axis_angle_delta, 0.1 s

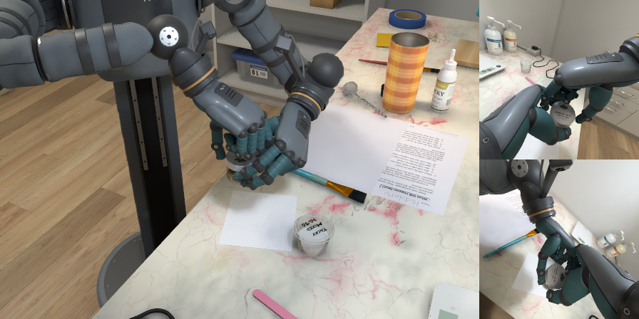R 396 112 128, 0 0 -100, 59 81 0, 38, tips 15 10 125, 16 84 126, 6 43 74, -10 40 66, -21 39 59. L 399 111 108, -9 -80 -60, -99 11 0, 42, tips 16 -16 125, 24 -72 126, 6 -74 125, -10 -43 56, -22 -42 51. Camera 1021 -64 594, -78 21 -59, 28 96 -2

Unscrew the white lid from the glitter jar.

right position: 0.0 0.0 0.0; gripper: 2.4; thumb: 0.0 1.1 0.0; index: 0.0 -1.1 0.0; middle: 0.0 0.0 -0.1; ring: 0.0 0.0 0.0; little: 0.0 0.0 0.0
left position: 0.0 0.0 0.0; rotation: 0.95 -0.30 0.08 0.1; gripper: 2.5; thumb: 0.5 -5.3 -2.3; index: -0.3 2.4 -0.8; middle: -0.1 2.7 -1.2; ring: 0.0 0.0 0.1; little: 0.1 0.0 0.1
